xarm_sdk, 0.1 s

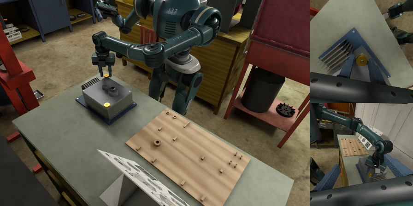R 307 -213 347, 26 93 -25, 90 -14 41, 110. L 446 -90 123, 0 0 -100, -76 65 0, 35. Base. Camera 869 782 800, -49 -54 -69, -76 65 3
right.set_servo_cartesian([306.8, -212.7, 346.6, 122.0, -61.3, 135.8])
right.set_gripper_position(850)
left.set_servo_cartesian([445.5, -89.5, 122.9, -179.9, 0.2, -130.9])
left.set_gripper_position(273)
base.move(0.0, 0.0, 0.0)

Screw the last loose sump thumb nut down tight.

left.set_servo_cartesian([445.5, -89.7, 122.9, -179.9, -0.3, -103.4])
